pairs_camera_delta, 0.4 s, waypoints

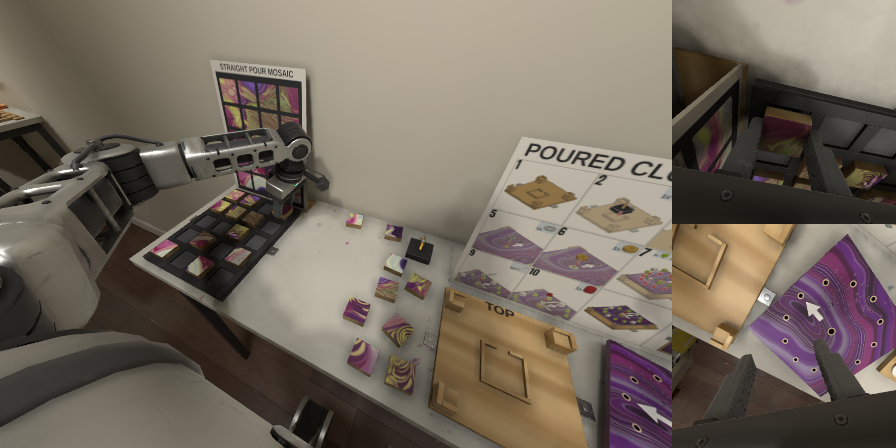R 402 209 220, 0 72 69, 95 -22 23, 58. L -145 -44 617, -28 60 75, -43 62 -65, 41. Base. Head 25 44. Camera 434, 0 -72 -69

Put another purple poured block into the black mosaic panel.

R: position x=+0 y=+0 z=+0 rotation rx=-0.3 ry=+0.4 rz=+0.3 | L: position x=+0 y=+9 z=+8 rotation rx=+0.0 ry=+0.1 rz=-0.1 grip=-40 | base forward=+0 left=+0 turn_left=+0.0 | head pan=-0.1 tilt=+0.0
